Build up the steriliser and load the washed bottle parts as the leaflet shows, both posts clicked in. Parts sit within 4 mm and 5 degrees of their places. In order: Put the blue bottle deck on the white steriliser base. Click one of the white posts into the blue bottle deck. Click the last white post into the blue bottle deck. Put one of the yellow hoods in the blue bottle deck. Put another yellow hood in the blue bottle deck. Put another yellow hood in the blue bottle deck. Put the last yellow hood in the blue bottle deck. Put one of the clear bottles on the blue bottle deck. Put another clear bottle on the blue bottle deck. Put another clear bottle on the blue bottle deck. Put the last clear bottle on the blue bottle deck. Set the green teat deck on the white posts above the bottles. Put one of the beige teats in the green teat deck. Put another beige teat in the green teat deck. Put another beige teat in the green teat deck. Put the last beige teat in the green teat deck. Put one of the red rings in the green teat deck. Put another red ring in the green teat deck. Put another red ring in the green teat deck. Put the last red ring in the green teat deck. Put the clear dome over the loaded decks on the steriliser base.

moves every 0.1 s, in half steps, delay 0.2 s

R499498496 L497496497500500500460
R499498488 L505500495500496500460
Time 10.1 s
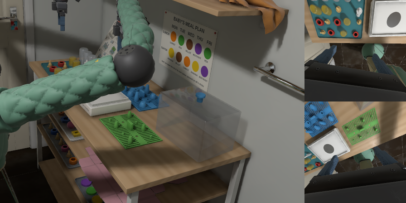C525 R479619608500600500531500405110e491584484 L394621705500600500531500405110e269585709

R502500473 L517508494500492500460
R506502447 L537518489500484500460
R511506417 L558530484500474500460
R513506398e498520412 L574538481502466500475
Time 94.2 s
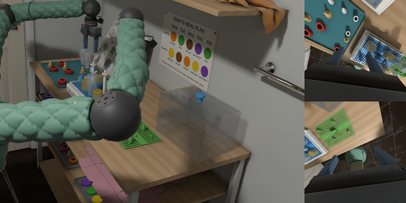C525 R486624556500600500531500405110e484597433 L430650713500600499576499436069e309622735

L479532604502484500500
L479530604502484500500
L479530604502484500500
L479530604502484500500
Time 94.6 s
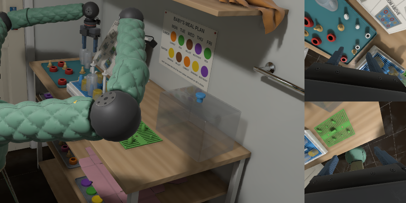C525 R486624556500600500531500405110e484597433 L426657736500600499583499445069e303632735

L479530604502484501500
L478530606502484501500
L480528597502486500500
L482526589504486499500
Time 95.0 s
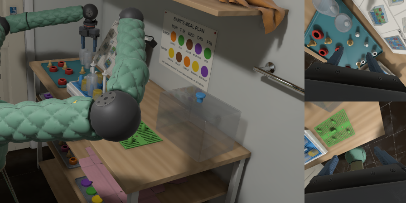C525 R487624556500600500531500405110e484597432 L421664759500600499589500455069e301637735

L486518565504488499500
L491510539
L496502517502498500500
hold
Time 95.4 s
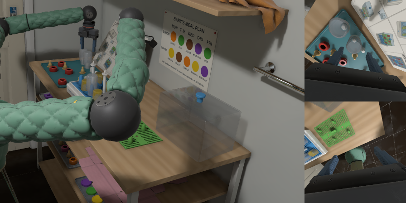C525 R487624556500600500531500405110e484597432 L419669773500600500593500462069e300638735

hold
hold
L498508499
L500522498
L500534498
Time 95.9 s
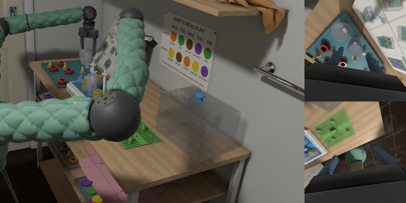C525 R487624556500600500531500405110e484597432 L419670774500600500593500463069e300638735

L499534496
L497524497
L500510498500500500500
L499502496
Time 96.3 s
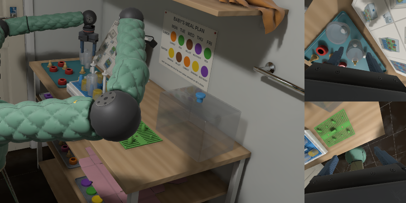C525 R487624556500600500531500405110e484597432 L419678774500600500593500463069e299640735

hold
hold
L498496499500500500460
L498496499500500500460
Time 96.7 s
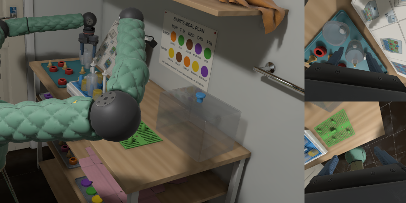C525 R487624556500600500531500405110e484597432 L419679774500600500593500463069e299640735

L498496499500500500460
L497494497500500500460
L499492496500500500490
L500480498500500500490
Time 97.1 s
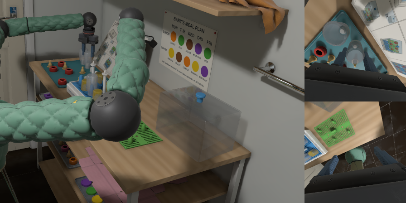C525 R487624556500600500531500405110e484597432 L419679774500600500593500463048e299640735

L498464499500500500490
L499436496
L502414489e519466504
L508414471500504500500e521464503
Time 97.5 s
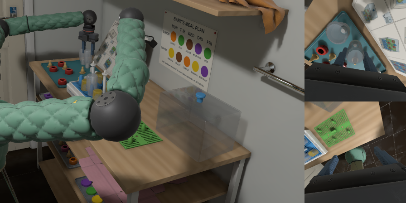C525 R487624556500600500531500405110e484597432 L419674774500600500593500463047e300639735

L513432452500510500500e521468503
L524448429500514500500
L532466408500516500500
L536472397500518500500
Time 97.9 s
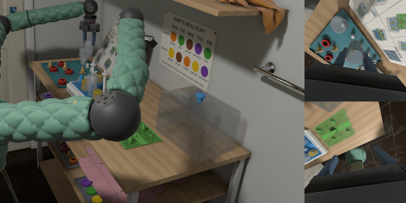C525 R487624556500600500531500405110e484597432 L422657765500600500590500457047e303633735

L534474398500520500500
L534474400498520500500
L536476397498520500500
L536476397500518500500e539452499
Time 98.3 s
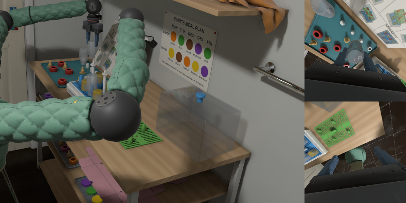C525 R487624556500600500531500405110e484597432 L429653746500600501584501446047e306628736

L534476398500518500500e541454499
L536474397498520500500e547448497
L536474397498520499500
L534478400498518499500
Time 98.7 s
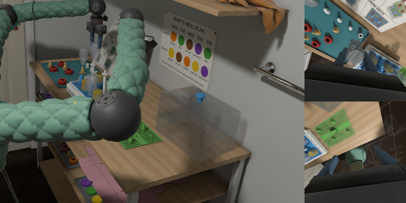C525 R487624556500600500531500405110e484597433 L437648725499600501576501435047e312619735

L534480400500518500500
L536484397500520500500e563442487
L536490399498520499500e565450487
L536498397498520499500e568448484
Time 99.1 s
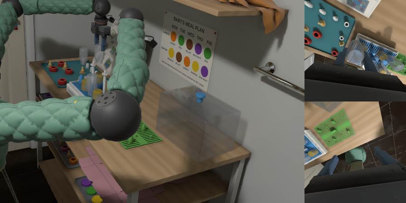C525 R487624556500600500531500405110e484596433 L446644701500600501564501423047e325604733

L535504404500518500500e570452484
L528518417500514500500
L520530438498510499500
L508532465498506499500
